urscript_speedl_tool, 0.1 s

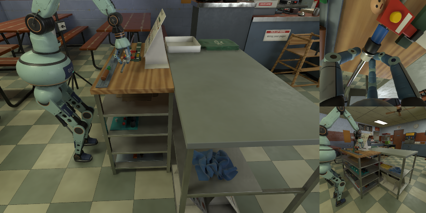R -216 419 1144, 17 98 -4, 98 -17 3, 24, tips 0 -40 146, 8 4 147, -9 4 147. Base. Camera 1332, 0 56 83, 100 0 0

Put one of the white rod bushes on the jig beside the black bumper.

speedl(in_tool([0.000, 0.000, 0.000, 0.00, 0.00, 0.00]), a=5)
rq_move(118)
set_thumb([0.000, 0.016, 0.001])
set_index([0.063, 0.043, -0.010])
set_middle([-0.025, 0.018, -0.001])
set_base([0.000, 0.000, 0.00])
